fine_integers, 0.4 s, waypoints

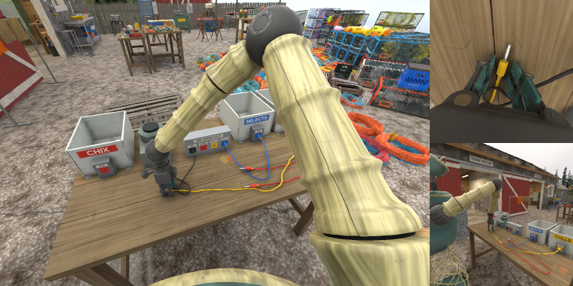R 623 95 839, -1 0 -100, 98 -19 -1, 34. Base. Head -11 40. Camera 134 -16 1491, 75 -15 -64, -19 -98 0
62264,9515,83863,-24212,-19991,131,3416,0,0,0,-1923,6987

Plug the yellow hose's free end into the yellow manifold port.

62064,8390,83837,-24216,-19986,130,3416,-4,0,2,-1923,6986
